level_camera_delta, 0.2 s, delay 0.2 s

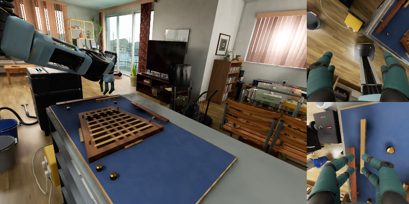R -277 294 918, -20 96 22, 63 30 -72, 16, tips 19 -16 131, 19 16 131, -19 16 131, -19 -16 131. L -646 64 742, 0 100 0, 97 0 -25, 112, tips 19 66 131, 19 -66 131, -19 -66 131, -19 66 131. Base. Camera 372, 3 35 94, 100 -8 0

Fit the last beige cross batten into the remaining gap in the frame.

R501528501500500500501t500500500i500499500m500500500r500500500 L500500500500500500500 B500500500
